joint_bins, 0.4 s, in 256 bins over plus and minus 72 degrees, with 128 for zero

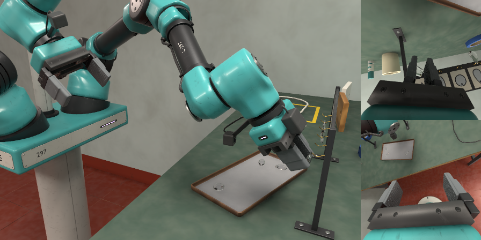R joints -8 4 138 68 -16 115, 439 -234 234, 71 9 -69, -7 -98 -19, 94. L joints -28 71 64 -69 46 60, 845 -106 118, 59 19 -78, 11 94 31, 19. Camera 902 -656 377, -47 82 -34, 87 49 0

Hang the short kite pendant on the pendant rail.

128 128 128 128 128 128 255 127 128 123 143 131 121 38
